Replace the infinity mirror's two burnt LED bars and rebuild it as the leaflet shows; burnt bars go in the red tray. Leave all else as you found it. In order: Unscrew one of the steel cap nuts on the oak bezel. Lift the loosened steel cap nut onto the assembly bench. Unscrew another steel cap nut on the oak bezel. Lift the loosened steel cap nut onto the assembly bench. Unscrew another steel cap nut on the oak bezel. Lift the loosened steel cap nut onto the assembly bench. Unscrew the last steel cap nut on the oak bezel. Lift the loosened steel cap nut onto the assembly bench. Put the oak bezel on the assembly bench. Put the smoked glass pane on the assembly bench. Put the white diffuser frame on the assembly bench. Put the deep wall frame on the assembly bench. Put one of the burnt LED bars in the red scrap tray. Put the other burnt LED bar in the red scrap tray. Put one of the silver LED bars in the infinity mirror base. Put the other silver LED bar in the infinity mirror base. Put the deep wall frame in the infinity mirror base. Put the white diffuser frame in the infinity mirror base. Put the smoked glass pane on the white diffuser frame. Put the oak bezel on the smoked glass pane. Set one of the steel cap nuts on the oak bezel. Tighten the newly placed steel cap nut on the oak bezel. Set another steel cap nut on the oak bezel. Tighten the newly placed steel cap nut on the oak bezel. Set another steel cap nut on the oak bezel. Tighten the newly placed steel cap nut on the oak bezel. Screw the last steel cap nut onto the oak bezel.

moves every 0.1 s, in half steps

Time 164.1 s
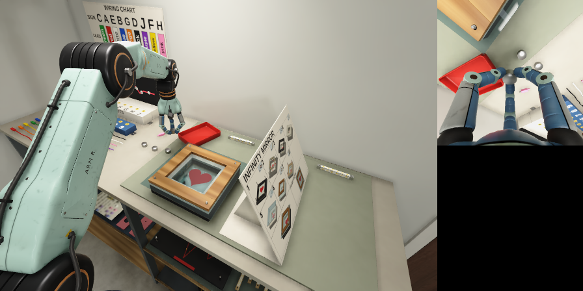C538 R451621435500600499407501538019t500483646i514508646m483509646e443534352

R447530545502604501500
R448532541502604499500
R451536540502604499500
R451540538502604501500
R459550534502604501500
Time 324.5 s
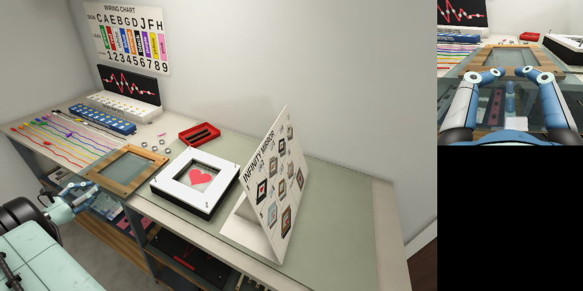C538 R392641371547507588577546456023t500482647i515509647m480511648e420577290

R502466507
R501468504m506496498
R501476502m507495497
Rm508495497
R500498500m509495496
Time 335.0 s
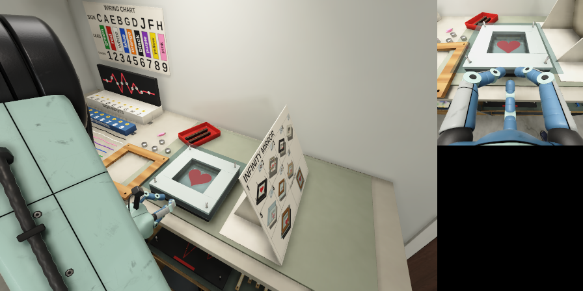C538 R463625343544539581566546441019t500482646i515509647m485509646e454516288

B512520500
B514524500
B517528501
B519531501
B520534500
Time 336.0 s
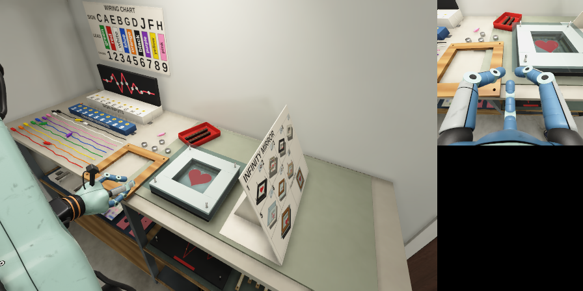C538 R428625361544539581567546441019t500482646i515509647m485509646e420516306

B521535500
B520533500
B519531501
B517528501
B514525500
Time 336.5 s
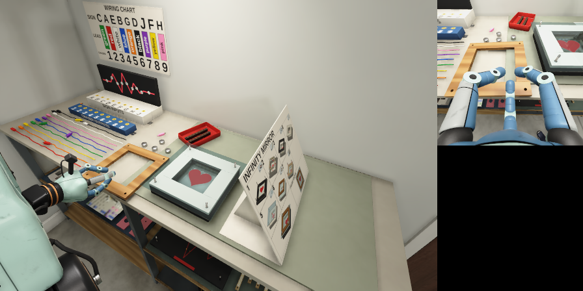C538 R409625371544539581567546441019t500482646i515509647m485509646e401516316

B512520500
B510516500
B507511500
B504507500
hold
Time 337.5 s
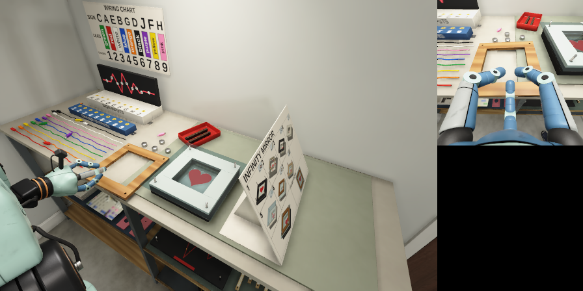C538 R401625375544539581567546441019t500482646i515509647m485509646e393516320

R471502527478472491500t500479500i518510500m482510500
R461504534470456483500t500480500i518511500m482510500
R454508536464444475500t500487500
R454510534463438470500
R455510531466436467500
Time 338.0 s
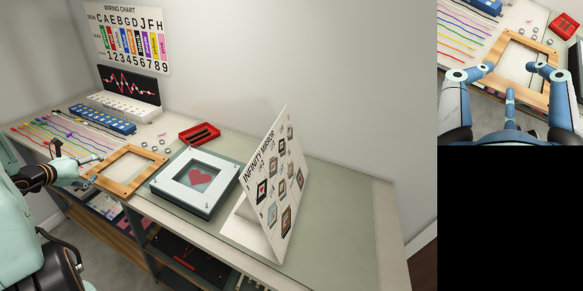C538 R390627383520557580592517465063t500460647i534520647m466519646e403511319

R459508525470434466500i501500500m499501500
R463508520475432465500
R464506516479430467500
R467506511483430466500
R471506508487428465500
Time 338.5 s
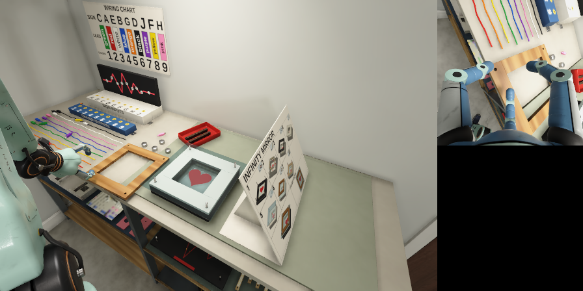C538 R379630388493572570595482527064t500460647i535520647m465520646e411508318

R472506504489428466500
R474506503489430466500
R477506501491430466500
R481506501495428469500
R484506497496428470500
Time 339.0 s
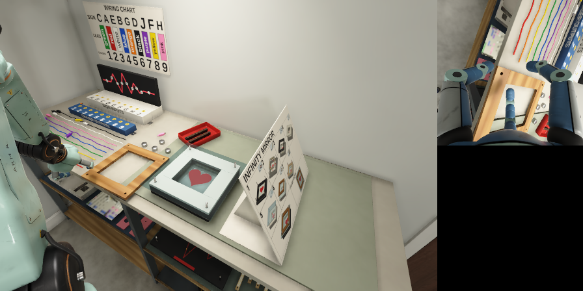C538 R372632389476582553547462580064t500460647i535520647m465520646e414507320

R488504497496428470500
R488504497498428470500
R492504498498428470500
R495502496498426470500
R499502498500426473500
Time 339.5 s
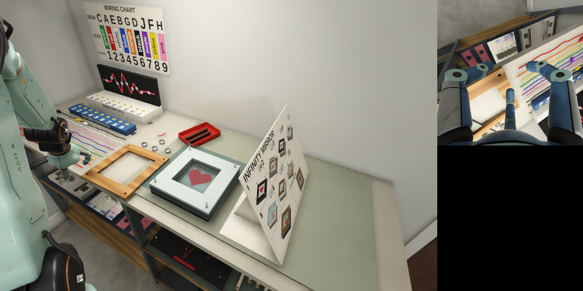C538 R369633387472590533474460588064t500460647i535520647m465520646e415509322

R502502501500428473500
R506502502500428473500
R507502504500426473500
R510500507500426473500
R512498510500428473500
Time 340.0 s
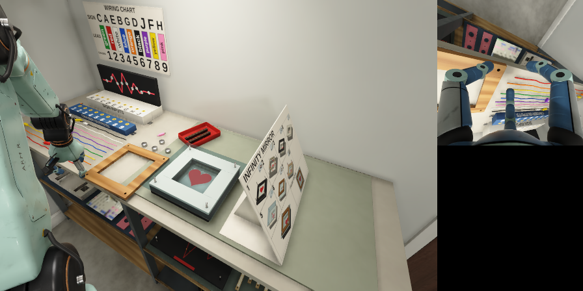C538 R371634387479597515416474547064t500460647i535520647m465520646e414511326

R514498515498426472500
R515498519496426472500
R517504522493428473500
R517510522491432472500
R513524512490452478500
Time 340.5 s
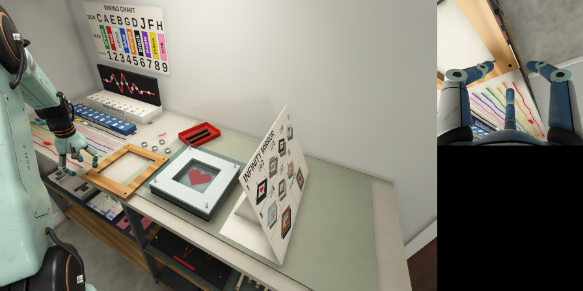C538 R376634392499600503402499482064t500460647i535520647m465520646e410518332

R510534503491474487500
R507526498495490494500
hold
hold
hold
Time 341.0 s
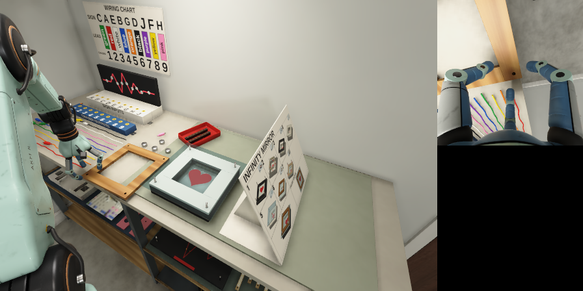C538 R377639392504600499405504470064t500460647i535520647m465520646e408521335

R496512505
R496526507
R498532506
R499530502500498500500
R500518500
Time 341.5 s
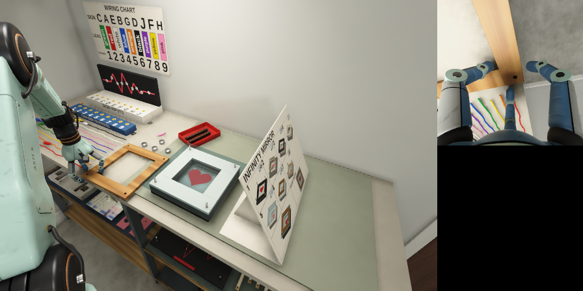C538 R377645393504600499405504470064t500460647i535520647m465520646e406525338

hold
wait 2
R500502500m499500501
hold
R501504498
hold
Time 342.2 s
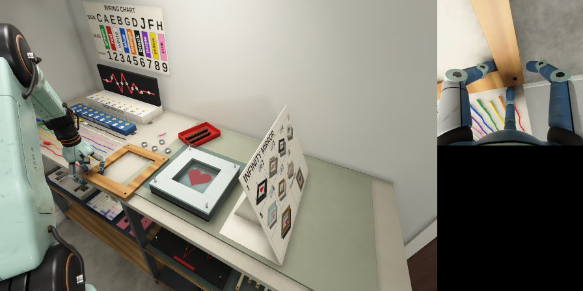C538 R377646393504600499405503470064t500460647i535520647m465520646e406525339

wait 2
Rt500505500i495497500m504498500
hold
Rt500505500i495497500
Rt500505500i495497500m504498500
Rt500499500i495497500m504498500
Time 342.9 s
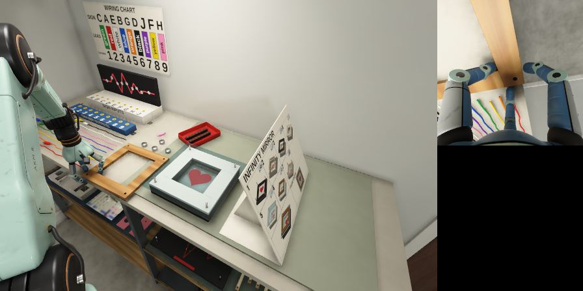C538 R377646393504600499405503470055t500465647i529517647m467519646e406525338

Rt500499500i495497500m500500501
Rt500501500i499499500m501499500
Rt500517495i483490492m518490494
R502504501t500530488i468481480m534480483
Rt500537481i459476468m540477473
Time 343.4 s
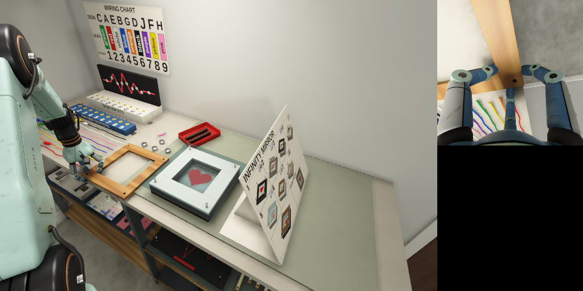C538 R377646393504600499405504470043t500469646i524515646m474516645e406525339

Ri460475469m537478475
Rt500534482i461475469m536478475
hold
Ri461474469
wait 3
R501498498
hold
R500498500
hold
hold
R500494500502502494500
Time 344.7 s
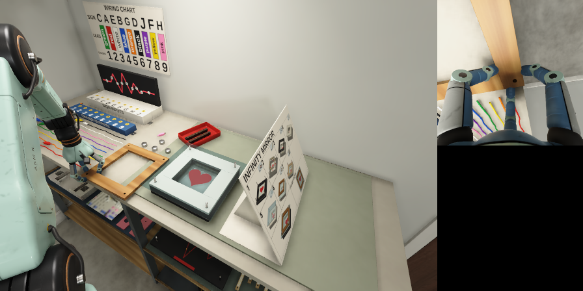C538 R377646393504600499405504470042t500470645i523515645m475516645e406525339

R498486499503502490500i462473469
R498474499502500492500
R502462501
R510444501
R521430498i462474470m535480477
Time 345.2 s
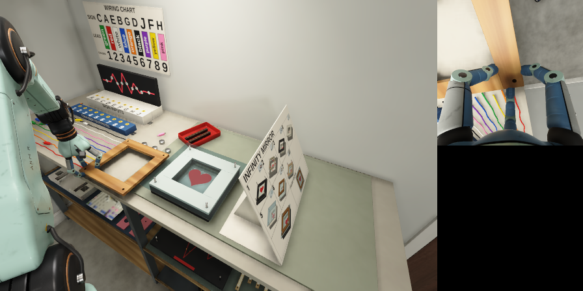C538 R378638393508600500405508470042t500469646i524514645m475515644e407521335

R544422492
R566424488501502498500
R582440483502502501500
R597456476
R600468473
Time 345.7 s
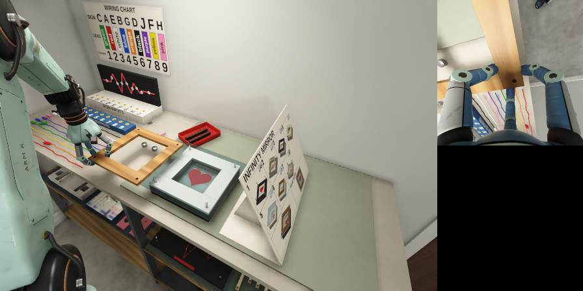C538 R397621389506600501405506471042t500469646i524514645m475515644e420508323

R600476471501500498500
R602480472
R605482470499500498500
R605486470499502498500
R605488470501502498500
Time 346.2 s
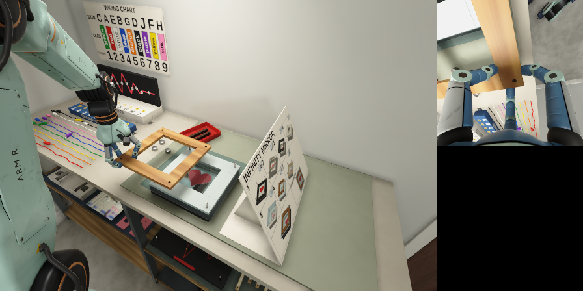C538 R424616381505600501404505471042t500469646i524514645m475515644e431501312

R603488470501500498500
R601492469501500498500t500535481i462473469m534480478
R582510476
R561526483
R534536491
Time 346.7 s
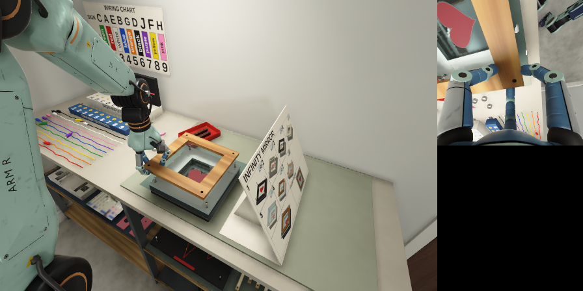C538 R448617374503600502404504472042t500469646i524514645m475515644e437499308

R511536497
R500522500
R498506499501500498500
Rm533480479
hold
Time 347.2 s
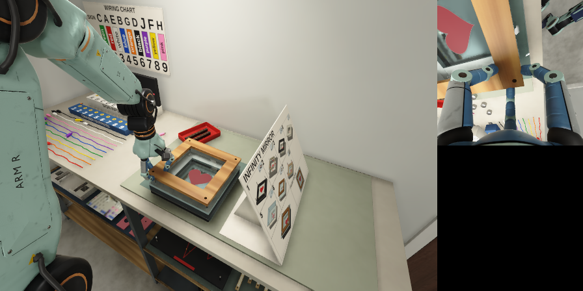C538 R449623373504600501404504472042t500469646i524514645m475515644e437500311

R500500500501500496500
R501506498502498494500
R501514496500498494500
R501510498500498494500
hold
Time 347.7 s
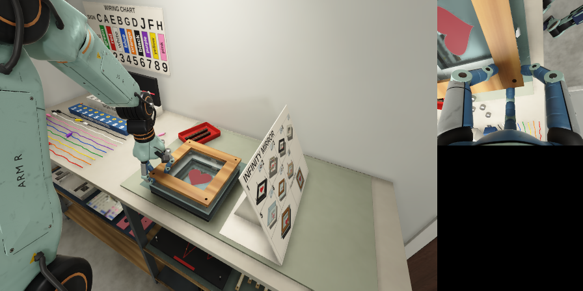C538 R450625373506600501405506471042t500469646i524514645m475515644e437501312

Rt501535481i462472469m533481480
hold
R501500498
R501502498
R501504498
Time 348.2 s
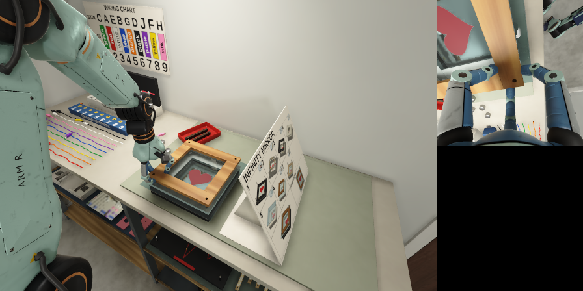C538 R450625373507600501405507470042t500469646i524514645m475515644e437501312

R501506498
R500506500t501535481m532481481
R500506500
R500506500
hold
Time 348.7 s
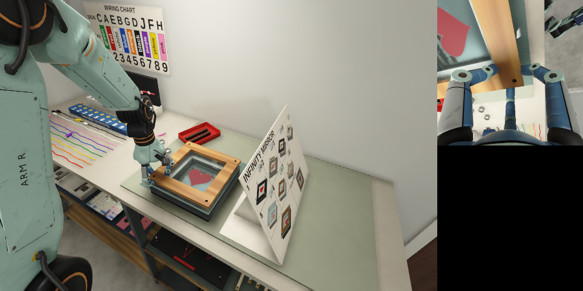C538 R450627373507600501405507470042t500469646i524514645m475515644e437502314

hold
hold
R500508500
R500516500
R500516500m531481482
R500510500
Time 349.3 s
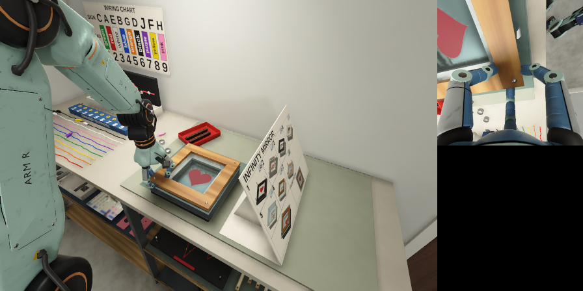C538 R450630373507600501405507470042t500469646i524514645m475515644e438503316

hold
Rt501535480i464473472m531482482
hold
hold
R500502500502502501500t501519492i480485489m517490493
Rt500500501i499500500m501500500
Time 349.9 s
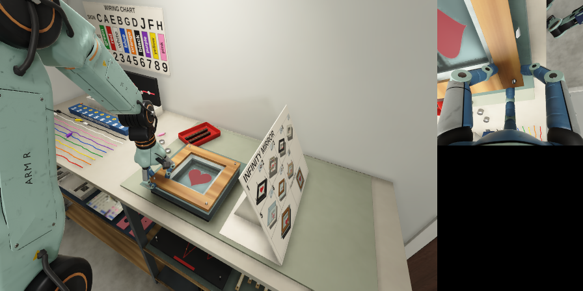C538 R450630373505600501404505471043t500468646i524514645m475515644e438503316

Rt500498500i501501500m498501500
Rt500497499i503502500m497502500
Rt500491499i511507501m491505501
Rt500490500i513508502m488507502
Rt500493501i515508502m487507503
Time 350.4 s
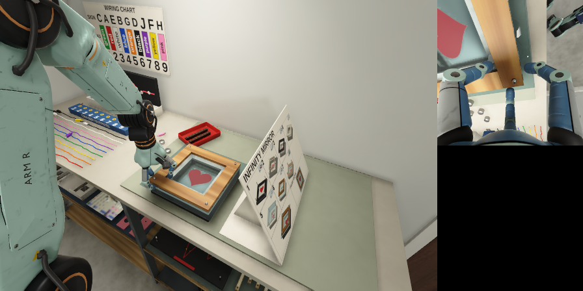C538 R450630373506600502404506471063t500457646i532519645m467519645e438503316

Rt500498500i513507501m488507502
R501496498t500511501i493496502m507496502
R501478498t500512500i491495501
R496456505500506500500t500512500i490494500m510494500
R491438516500518500500t500508500i492495499m507496499
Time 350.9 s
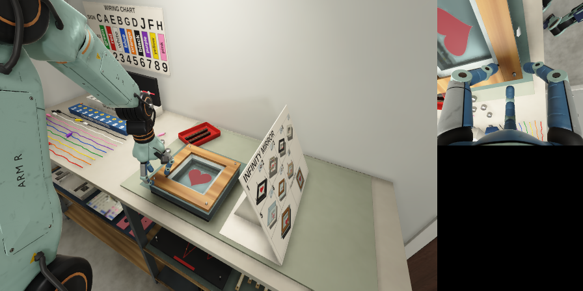C538 R449623374506600502403506475049t500469647i529517647m472516647e437501312

R482442539500530500500t500509498i488493496m511493496
R470462566501538502500t500503500i497498500m503498500
R459484588501544502500t500502501i497498501m503498501
R456500593501546502500t500511496i487493495m513493495
R454510591503546503500t500501500i498499500m501500500
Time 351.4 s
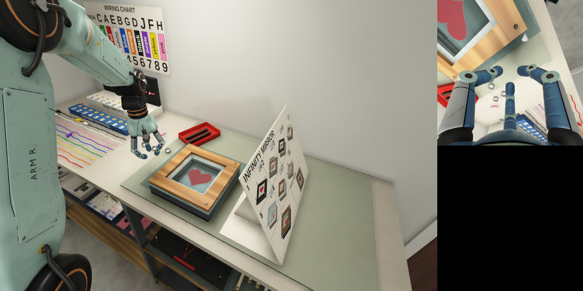C538 R439616393505600500401504513023t500480645i517510644m484509644e435505320

R454514591503546503500
R456516593503548503500
R456518593503548503500
R457520589504546501500m499500501
R455522589504546501500
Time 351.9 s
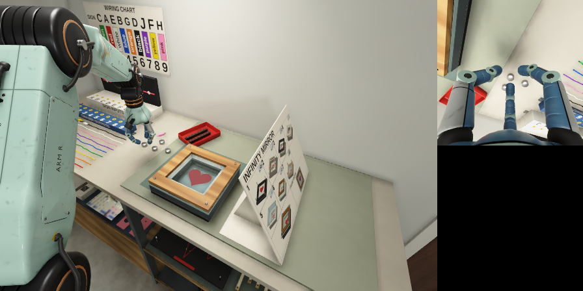C538 R427621418503600500416503555033t500475646i521512646m478513646e431519339

R455526589503546503500
R457530589503546503500
R461540584503546503500
R466552573501546502500
R475558555501538502500
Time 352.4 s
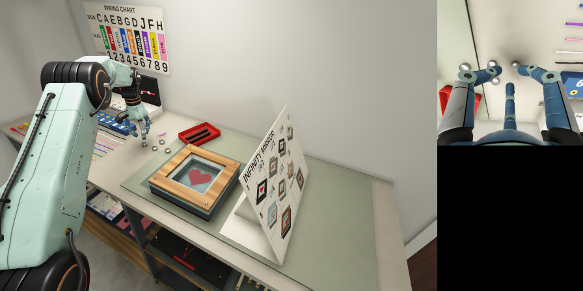C538 R416631440501600499447501585033t500475646i521512646m478512647e426544357

R487552530504526501500
R495538511504514501500
hold
hold
R502500501500500500500
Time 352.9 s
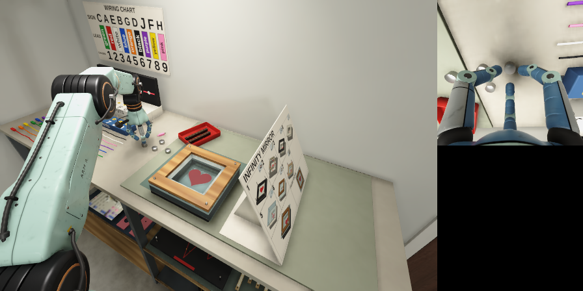C538 R415638443500600500454500589033t500475646i521512646m478512647e425552360

hold
R500500500
R500506500t500502500i498499500m503498499
R499520502t500507498i492495497m510494496
R501530502t500503499i497498499m504498498
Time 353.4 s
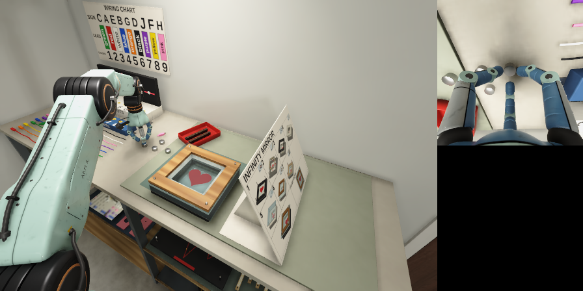C538 R415641443500600500455500589023t500479645i517510645m484509645e425553361

R499534502t500499501i501501501m498501501
R500530500
Rm497502502
hold
R500500500
hold
Rt500506500i496497500m505497500
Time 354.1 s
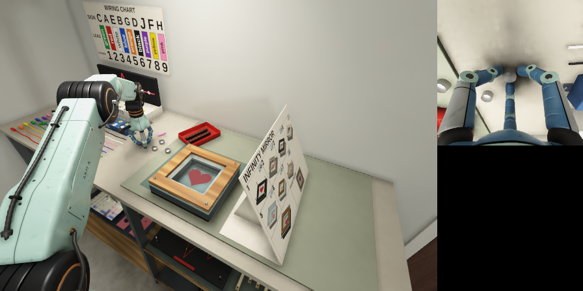C538 R415645443500600500455500589030t500477647i520512647m480511647e425556362

hold
Rt500506500i496497500m505497500
Rt500502499i499500499m502499499
Rt500506497i494497497m507496496
Rt500510495i489494494m512493493
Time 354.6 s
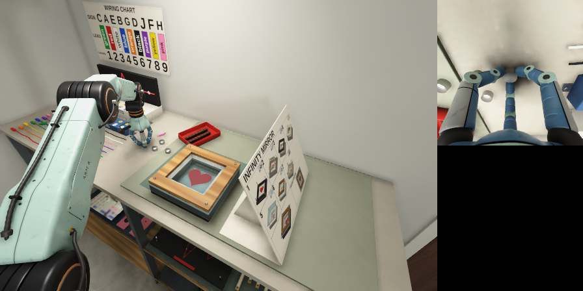C538 R415645443500600500455500589022t500482647i517510646m484510647e425556362

Rt500512495i486492493m515491492
Rt500511495
R500492500
R500474500
R504452493500488500500
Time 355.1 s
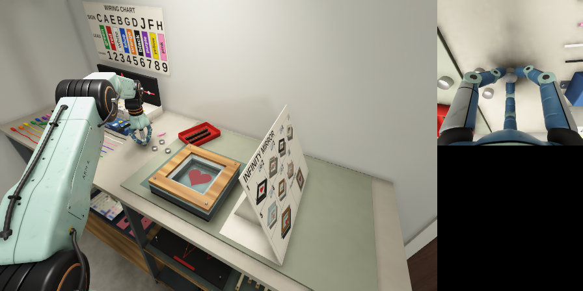C538 R415642443500600500454500589020t500482646i516509646m484510646e425555361

R510434480500462500500
R518430459500440500500
R526438439498430499500
R535446425498424499500
R537456417498424499500
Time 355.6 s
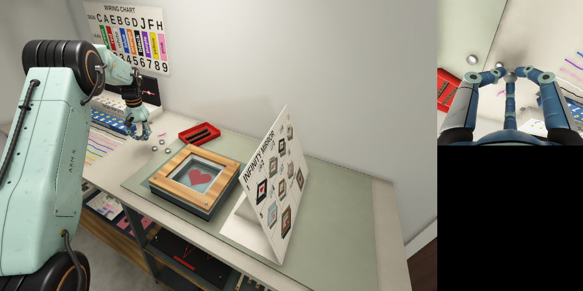C538 R422626428500600501412500547020t500482646i516509646m484510646e429533350

R538460413498424499500
R538466413496424499500
R541468412496424499500
R541468412496424501500
R541470412498424501500
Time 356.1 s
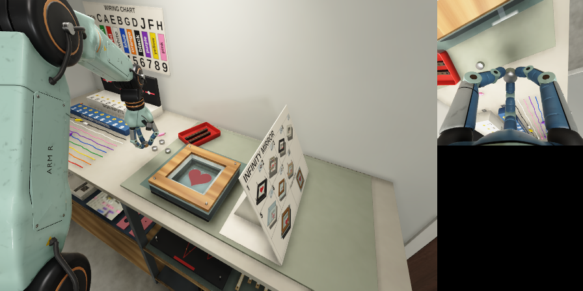C538 R433617404500600501403500477020t500482646i516509646m484510646e433513331

R539472409498422499500
R539476409498424499500
R542480408496424499500
R541490412496424499500
R537506417498426499500
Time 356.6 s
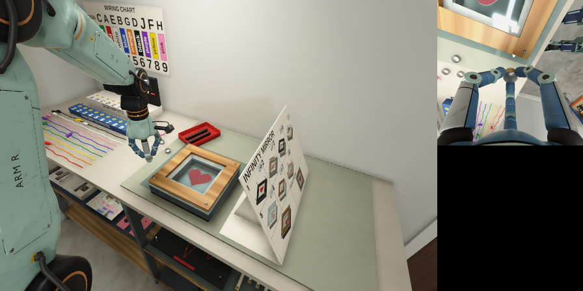C538 R444612380500600501442501419020t500482646i516509646m484510646e436501311

R530522434498438499500
R517534463498458499500m513490492
R506532487498476499500
R501518498498490499500t500509496i488494495m512492494
hold
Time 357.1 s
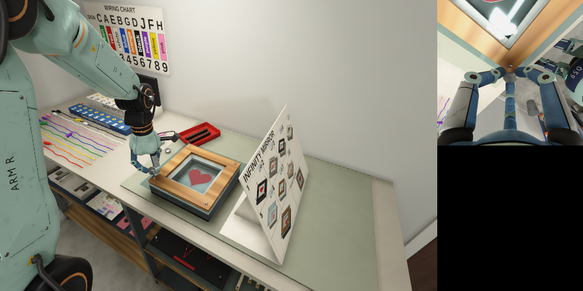C538 R447619373500600500467500406020t500482647i516509646m484509646e437499309

hold
R500512500500500500500i489494494
R500526500
R500528500
R501522498
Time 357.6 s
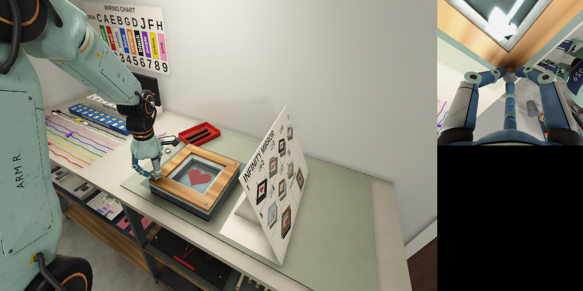C538 R447624373500600500467500406020t500482647i516509646m484509647e437501311

R501518498
R500514500
R500508500
Rt500511495i487494494m513492493
Ri486493493
hold
R498502499500502500500t500513494i484492492m515490492
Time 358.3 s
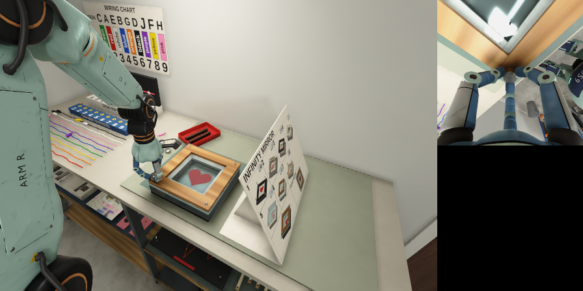C538 R447626373500600500467500406020t500482646i516509646m484509646e438501313

R498502499500516500500t500515493i482491490m518489490
R498502499500536500500i481490490
R498502499500570500500
R498502499500600500500
R498502501500616500500
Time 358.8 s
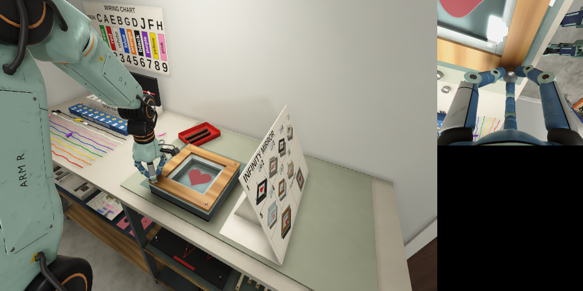C538 R447626373500600500426500432020t500482646i516508646m485509646e438501313

R498502501501620498500
R498502501501620498500
R498502501502620501500
R498502501502620501500
R496502499500620500500
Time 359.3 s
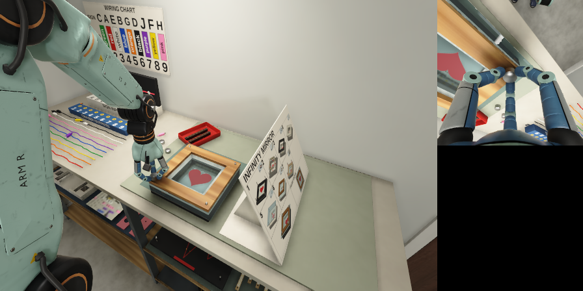C538 R447626373500600501407500536020t500482647i516508646m485509646e438501313

R496502499500620500500
R498502499500620500500
R498502499502620501500
R496502499502620501500
R496502499500620500500t500516492i482492490m518488489
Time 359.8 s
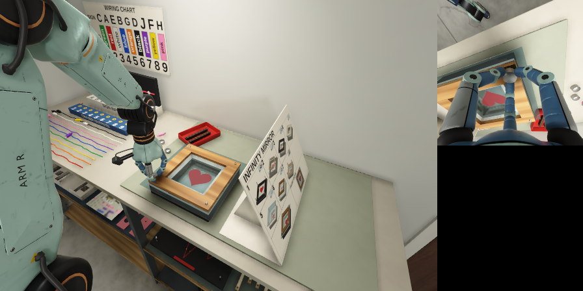C538 R447626373500600501492499600020t500482647i515508646m484509647e438501313

R498502499500620500500
R498502499500620500500
R498502499502620501500
R498502499502620501500
R499502498500622500500
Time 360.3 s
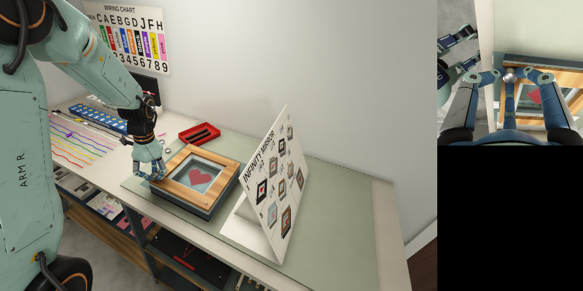C538 R447626373500600501586500551020t500483646i515510646m483509647e438501313

R499502498500620500500
R498502499500618500500
R499502498500618500500i482489490m519488489
R499502498501618498500
R499502498501622498500
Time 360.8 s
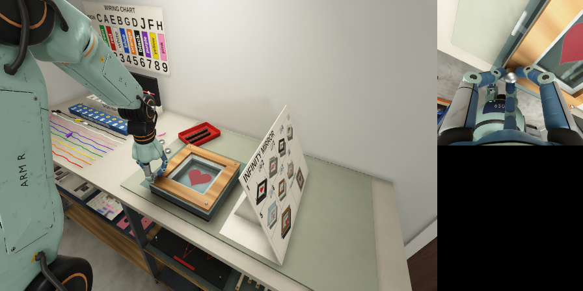C538 R447626373500600500584500446020t500483646i516509646m484510646e438501313

R499502498502620501500
R498502499502620501500
R498502499500614500500
R496502499500570500500
R496502499500526500500
